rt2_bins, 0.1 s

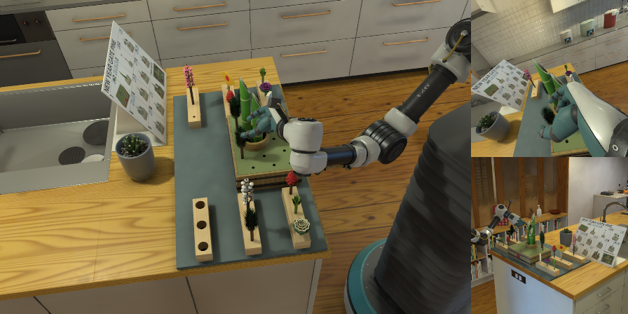R 565 -396 251, 57 -58 -58, -72 -70 -1, 34, tips 15 13 124, 15 81 125, 6 44 74, -10 40 66, -21 39 60. Base. Camera 994 332 1054, -31 -60 -74, -85 52 -6

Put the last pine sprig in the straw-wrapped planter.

0 130 133 129 131 132 141 164 128 128 128 128 128 128 128 128 128 128 128 128 128 128 128 128 128 128
